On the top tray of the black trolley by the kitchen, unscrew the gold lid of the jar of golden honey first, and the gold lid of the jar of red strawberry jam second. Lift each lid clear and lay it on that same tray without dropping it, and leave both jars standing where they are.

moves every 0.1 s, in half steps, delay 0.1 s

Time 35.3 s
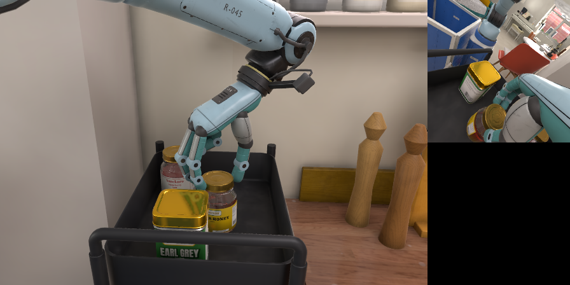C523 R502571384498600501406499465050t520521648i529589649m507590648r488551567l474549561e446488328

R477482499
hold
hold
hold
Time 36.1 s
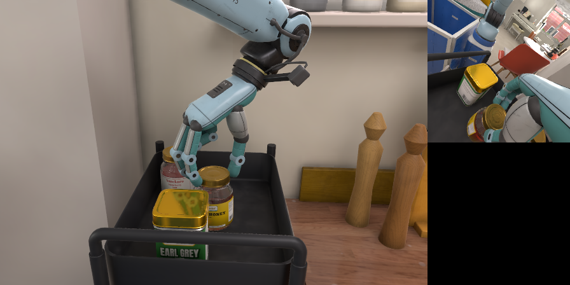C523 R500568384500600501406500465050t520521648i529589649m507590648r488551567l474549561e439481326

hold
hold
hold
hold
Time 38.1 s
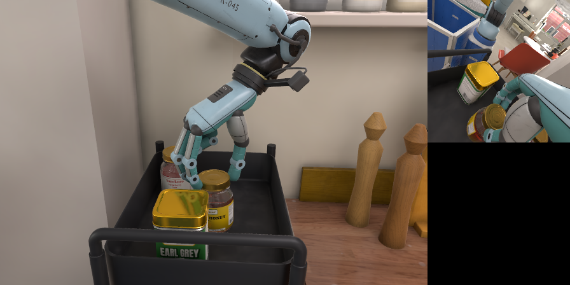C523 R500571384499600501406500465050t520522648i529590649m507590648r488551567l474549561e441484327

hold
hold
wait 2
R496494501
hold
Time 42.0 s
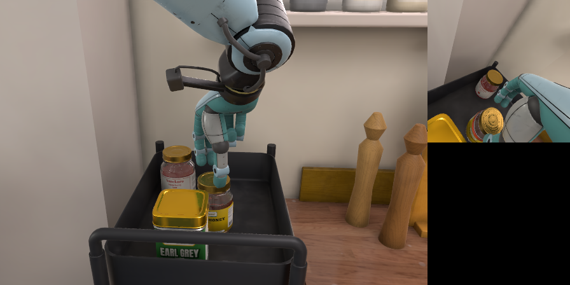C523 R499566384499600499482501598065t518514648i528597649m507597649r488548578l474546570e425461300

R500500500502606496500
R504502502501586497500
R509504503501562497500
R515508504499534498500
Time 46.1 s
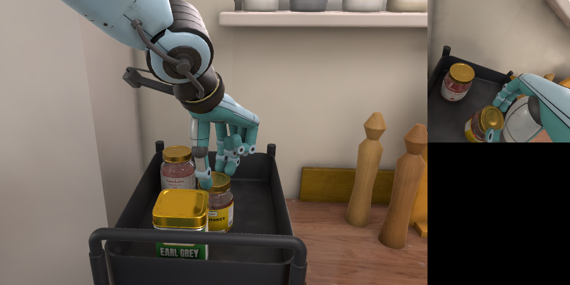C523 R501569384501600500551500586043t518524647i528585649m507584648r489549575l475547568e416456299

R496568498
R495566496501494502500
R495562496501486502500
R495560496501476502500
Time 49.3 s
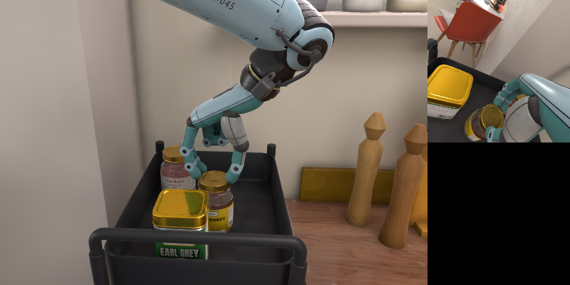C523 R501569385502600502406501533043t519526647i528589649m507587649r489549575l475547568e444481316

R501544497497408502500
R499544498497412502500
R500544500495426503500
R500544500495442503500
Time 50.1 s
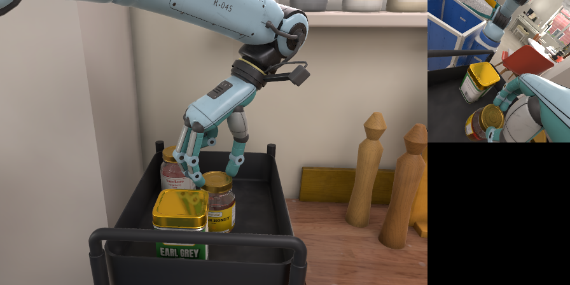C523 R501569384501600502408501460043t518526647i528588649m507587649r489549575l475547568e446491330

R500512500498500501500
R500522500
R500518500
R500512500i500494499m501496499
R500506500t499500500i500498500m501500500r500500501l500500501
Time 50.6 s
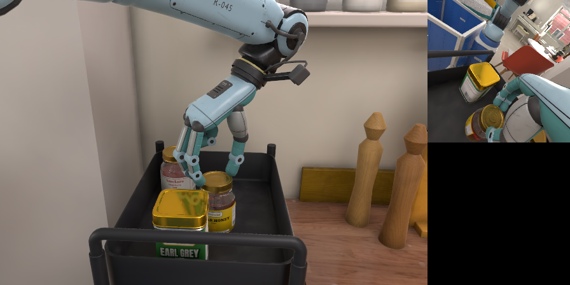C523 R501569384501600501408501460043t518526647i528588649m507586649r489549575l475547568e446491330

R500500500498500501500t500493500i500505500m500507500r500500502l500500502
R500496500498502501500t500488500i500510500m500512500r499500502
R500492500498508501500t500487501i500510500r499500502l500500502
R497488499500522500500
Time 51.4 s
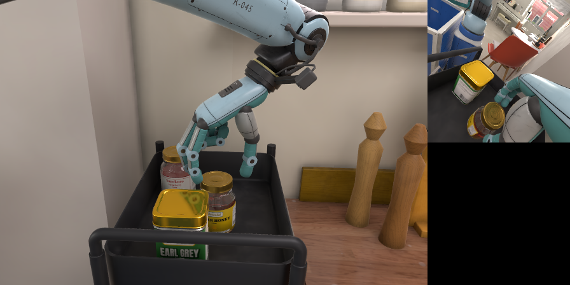C523 R503568385499600500401499489067t518513648i528598649m507598649r488548578l475547571e445486325

R479486497501614497500
R482488498503616498500
R486490500503616498500
R490494500502616499500
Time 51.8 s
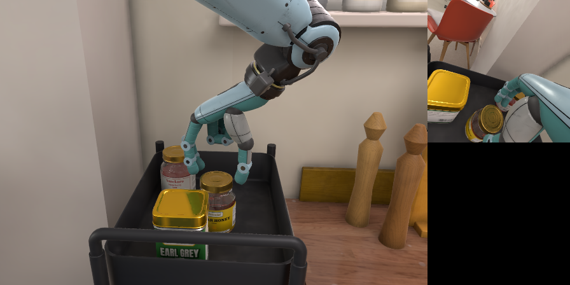C523 R501568384500600500417500556067t518513648i528598649m507598649r488548578l475547571e437473312

R494496502502616499500
R498498501502616499500
R501498502502616496500
R504500502501616497500
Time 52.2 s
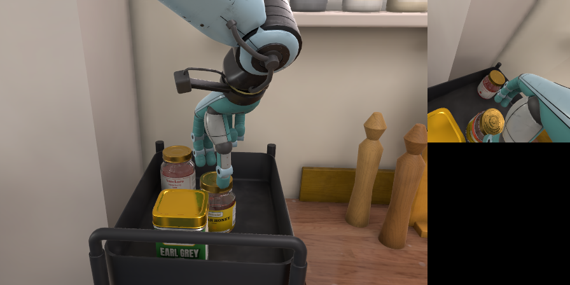C523 R500567384500600499475501597067t518513648i528598649m507598649r488548578l475547571e424463300

R507502503501612497500t500502500i500498500m500498500
R511504502502596499500t500503500i500499500m500499500
R517506503502572499500t500511500i500495500m500495500r500501498l500500498
R522510504500542500500t500501500i500499500m500499500r500500501l501500500
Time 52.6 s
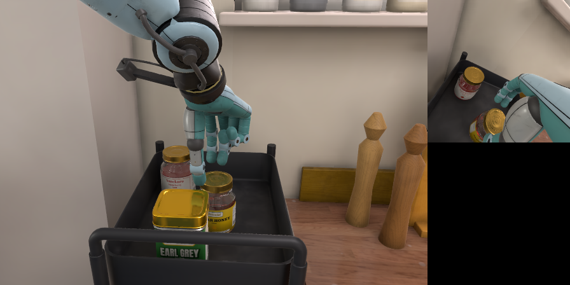C523 R497565384501600500539500592063t518516648i528597649m507597649r488548578l475547571e414457296

R519514504500520500500t500507499i500495499m500496499r500500499l501500499
Rt500496500i500501500m500501500r500500501l500500501
Ri500501500l500500501
hold
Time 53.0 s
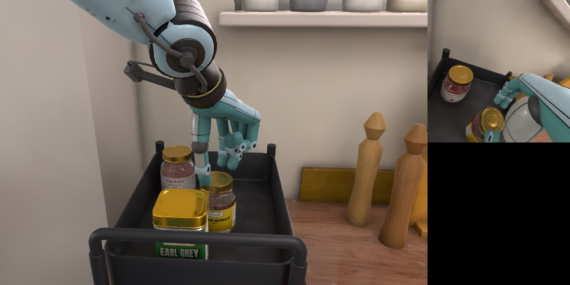C523 R501567384500600500551500586059t518518648i528595649m507595649r488548578l474547571e413456297

R496498501
hold
R504506502t500499500
R503516501
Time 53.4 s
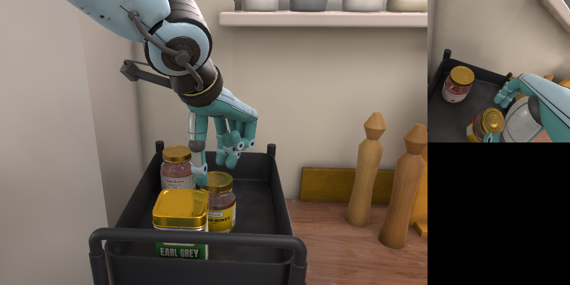C523 R501567384501600500550500586061t518516648i528595649m507595649r488548578l475547571e414456297

R502520499
R501522497
R501516497
hold
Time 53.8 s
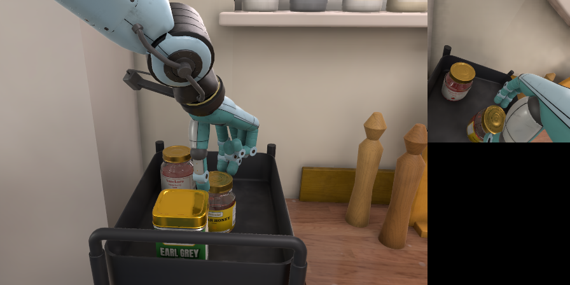C523 R501570384500600500550500586062t518516648i528595649m507595649r488548578l475547571e415458298

hold
R500500500
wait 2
Rt500504500i500497500m500497500
Rt500507500i500493500m500493500
Rt500510500i500490500m500490500
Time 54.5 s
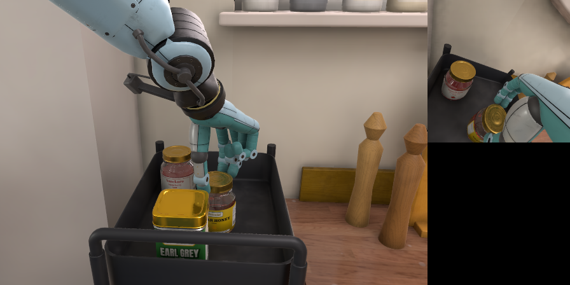C523 R501571384501600500551500586060t518516648i528594649m507595649r488548578l475547571e415458298

Rt500503500i499500500m500500499
Rt501516497i499495499m500495498r500500498l500500498
Rt502530493i499488498m500489496r500500496l501500497
Rt503535491i499484497m499485496
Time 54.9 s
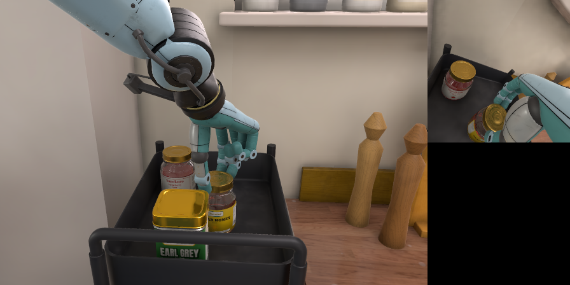C523 R501571384500600500550500586052t518521648i528591649m507591649r488548577l474547570e415458298

Rt503533492i498483497m499484496r500500497l501501497
R500500500t503535491i498480496m500481495r500500497l501501497
R500506500r500500497l501501497
R498512501t503536490r500501497l500500497
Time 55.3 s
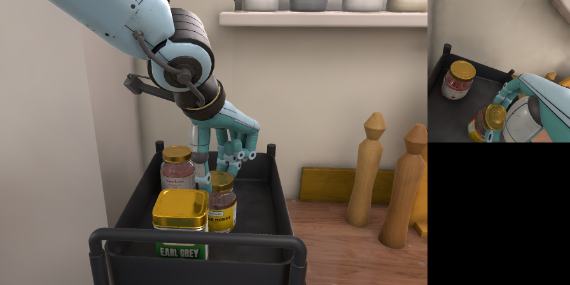C523 R501571384501600500551500586050t518522648i529590649m507590649r488548572l475548565e416458298

R497516499r500501497l500500497
R497518499
Rr500501497l500501498
hold
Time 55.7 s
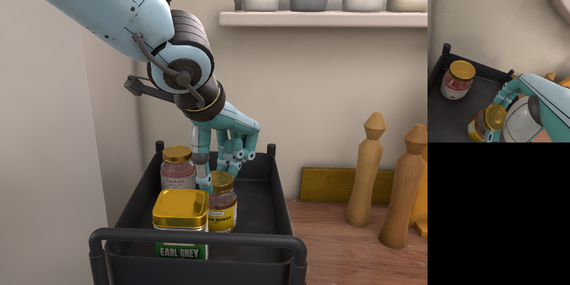C523 R502572384501600500551499586050t518522648i529590649m507590648r488549569l475548563e416459298

hold
Rr499502499l500501499
hold
R494518499
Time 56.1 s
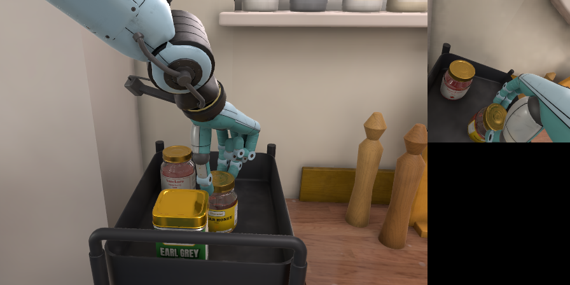C523 R502572384501600500551499586050t517522648i529590649m507590649r488550567l474549561e416459298

R494522499
R494526499
R494530499
R493530497498498501500
R493528497497492502500
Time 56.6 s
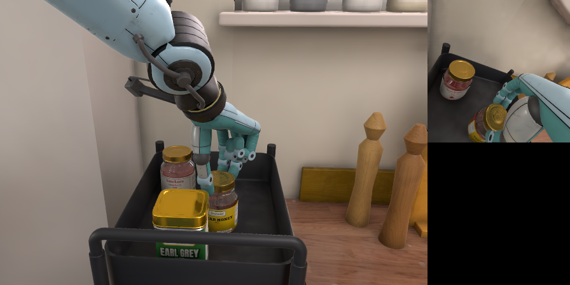C523 R502572384502600501551499586050t517521648i529589649m507590648r488551567l474550561e416459298

R493528497497484502500
R493528497497474502500
R493526497499460503500
R493526497499442503500
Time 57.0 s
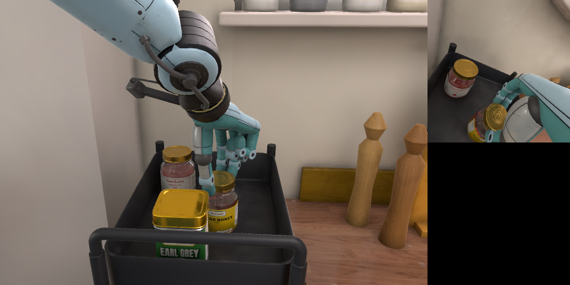C523 R502572384502600500541499591050t518521648i529589649m507590648r488551567l474550561e417460298

R493528497499426503500
R493528497497416502500
R493526497497414502500
R493526497498414504500
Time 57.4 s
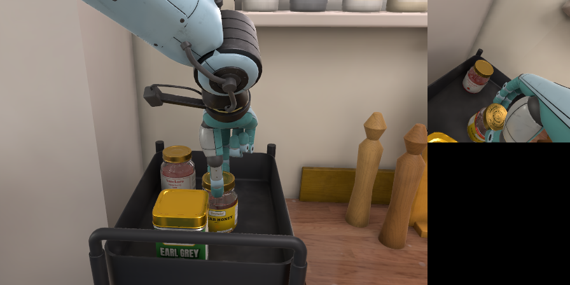C523 R502572384502600500498500600050t518521648i529589649m507589648r488551567l474550561e423465299

R493528497498418504500
R495528496498432504500
R495526496498450504500
R495526496498470504500
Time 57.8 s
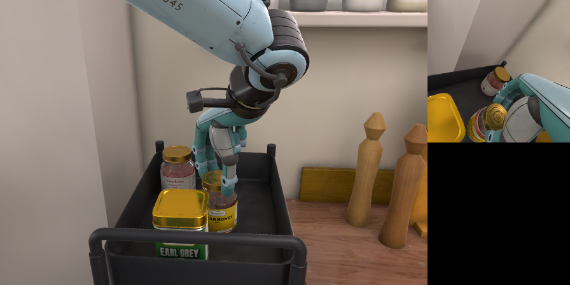C523 R502572384502600501454500589050t518521648i529589649m507589648r488551567l474550561e433472304

hold
hold
hold
R496526498498496501500
R496526498498484501500
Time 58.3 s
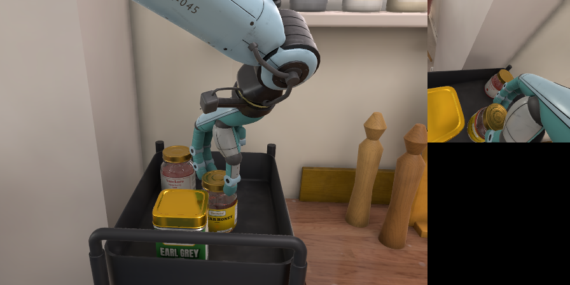C523 R502572384501600501446500584050t518521648i529589649m507589648r488551567l474550561e436474306

R495526496498468501500
R495526496497448502500
R493526497497434502500
R496526498497426502500
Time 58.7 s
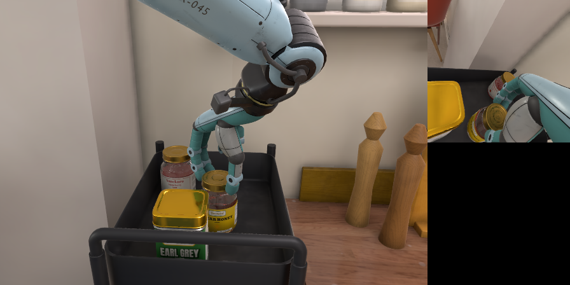C523 R502572384502600502433500574050t518521648i529589649m507589648r488551567l474550561e439476308

R496526498497422502500
R496526498497422502500
R496526498497422502500
R496526498497424502500
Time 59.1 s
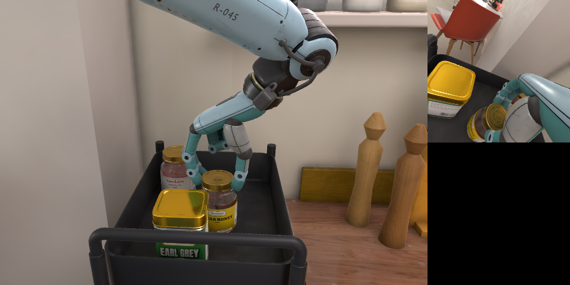C523 R502572384501600502407500537050t518521648i529589649m507589648r488551567l474550561e446484316

R496524498496422501500
R496524498496422501500
R496524498496426501500
R496524498497440502500
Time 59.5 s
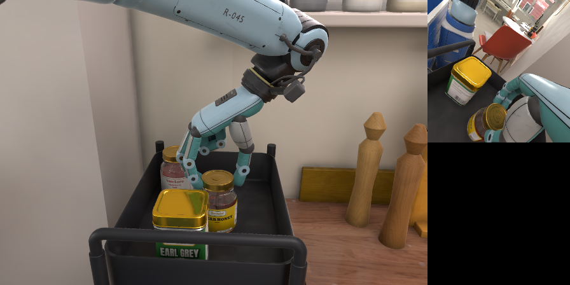C523 R502572384501600502400501490050t519521648i529589649m507589648r488551567l474550561e448490325

R497524499497454502500
hold
R496524498497488499500
hold
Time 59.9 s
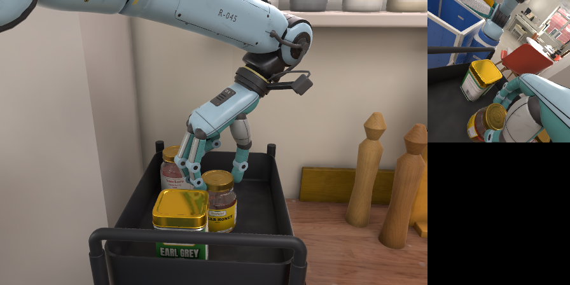C523 R501572384500600502408500461050t519521648i529589649m507589648r488551567l474550561e448493330

hold
R499502498
R497500499
R497490499
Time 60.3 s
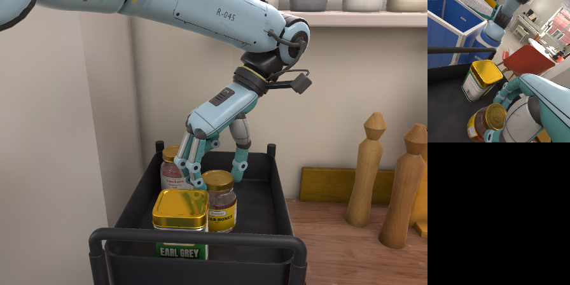C523 R501572384500600501408501460050t519521648i529589649m507589648r488551567l474550561e447493330

R496480498
R493476497
hold
hold
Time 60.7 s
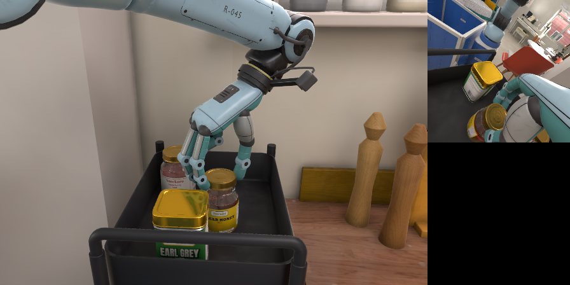C523 R503570384499600501409499460050t518521648i529589649m507590648r488551567l474550561e446491329

hold
hold
R483486500
R488478501500502500500
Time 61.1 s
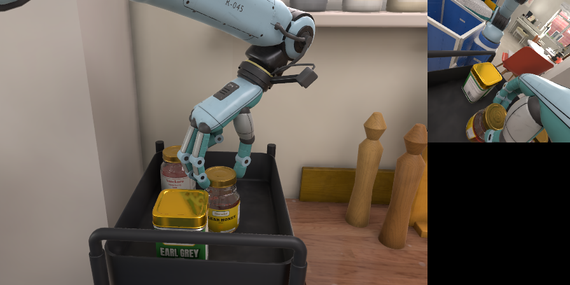C523 R502569384499600501409500460050t518521648i529589649m507590648r488551567l474550561e442487328

R493472500500514500500
R497466502500528500500
R503460505500538500500
R508456512500544500500
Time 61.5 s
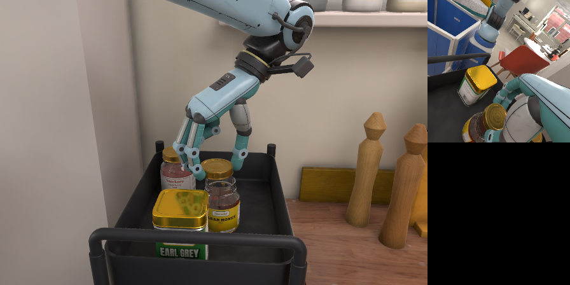C523 R501565384500600501406500467050t518521648i529589649m507590648r488551567l474550561e442485326

R517462525500546500500t504537490r500501499
R526472538500546500500
R534486547500546500500
R538496552500546500500
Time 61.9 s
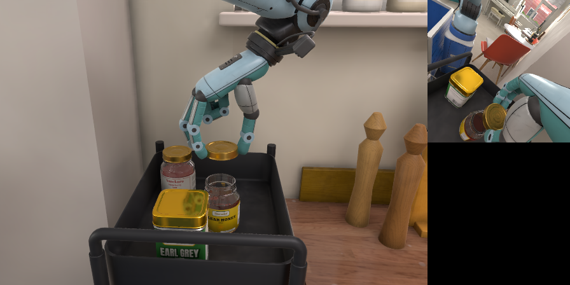C523 R504557388500600500400500494050t519521648i529589649m507589648r488552567l474550561e445485325

R539504553500546500500
R535510551502546499500
R527524542502546499500
R518538534502546499500
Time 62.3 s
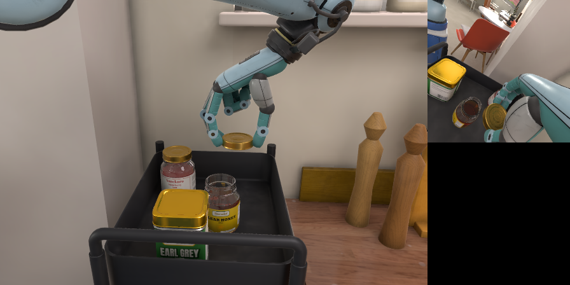C523 R512557397500600500403500522050t519521648i529589649m507589648r488552567l474550561e451491327

R504552519502546499500
R496558508503546498500
R488558501502546496500
R486560500502544496500
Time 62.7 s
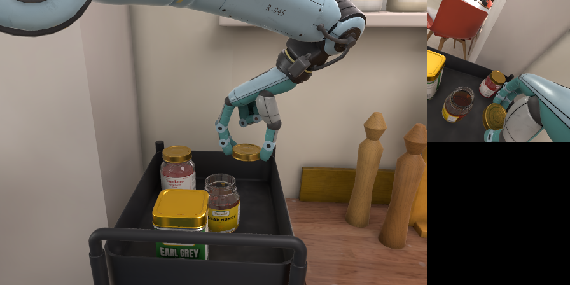C523 R516567401499600500413499549050t519521648i529589649m507589648r488552567l474550561e450490324

R486562500501534497500
R488562501502522499500
R494564502
R496562501
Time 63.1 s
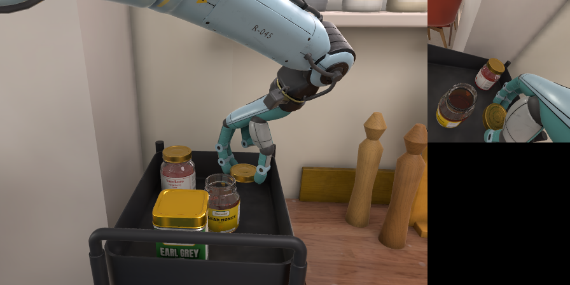C523 R515578401500600500426500567050t519521648i529589649m507589648r488552567l474550561e447487321

R498556501
R497548499
R497538502
R496530501
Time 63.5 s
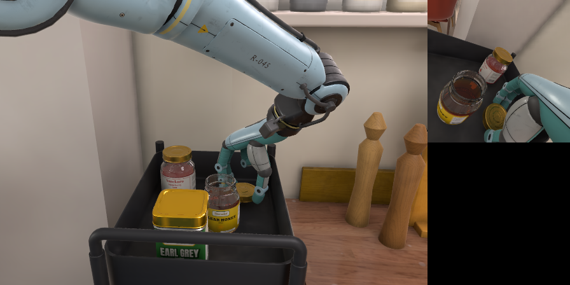C523 R515588401500600500427500568050t519521648i529589649m507589648r488552567l474550561e449491322

R496522501
R496516501
hold
hold
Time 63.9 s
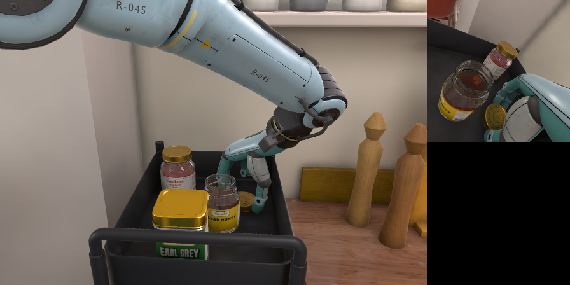C523 R515593401500600501427500568050t519521648i529589649m507589648r488552567l474550561e450493322

hold
R495500496
hold
hold
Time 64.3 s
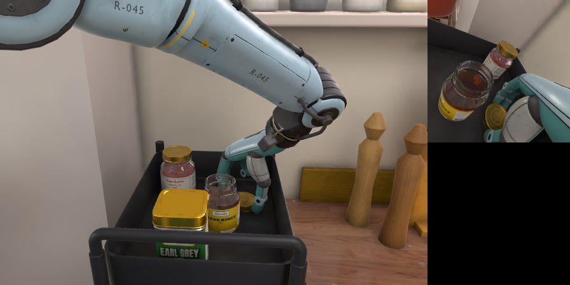C523 R515593401501600500427500568050t519521648i529589649m507589648r488552567l474550561e450493322

hold
hold
R495500496
hold
hold
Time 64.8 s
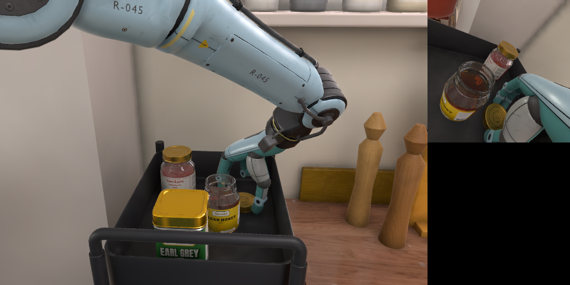C523 R515593401500600500427500568050t519521648i529589649m507589648r488552567l474550561e450493322

hold
hold
R497500502t503523495i498489498m500489497
Rt500504500i500498500m500498500
Rt500499500i500501500m500501500
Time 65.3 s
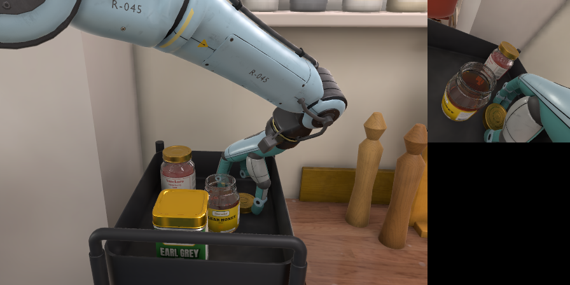C523 R515593400500600500427500568050t519521648i529590649m507589648r488552567l474550561e450493322

hold
Rt499500500
Rt500499500i500501500m500501500
Rt500496500i500504500m500504500
Rt499493500i499507500m500507500r500500503l500499502
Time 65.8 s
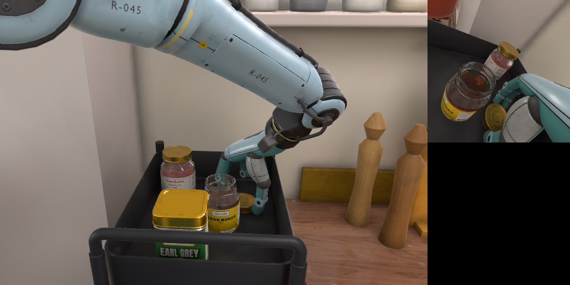C523 R515593400500600500427500568056t519519648i529592649m507592649r488552567l474550561e451493322

Rt499493500m500506500r500497507l501498506
Rt498494500i499502500m500502500r500495506l501498504
R497494502t498495499i500501500m500501500r500498506l501497504
R497482507r500501504l501498504
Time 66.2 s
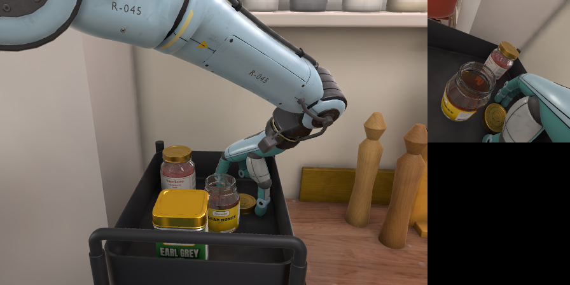C523 R515593400500600500427500568068t518512648i528598649m507598649r488548573l474547565e451494322

R498458508t499500500r500501504l501499503
R497428507t500503500
R495402503l500501502
R494384502500502500500t501502500r500499501
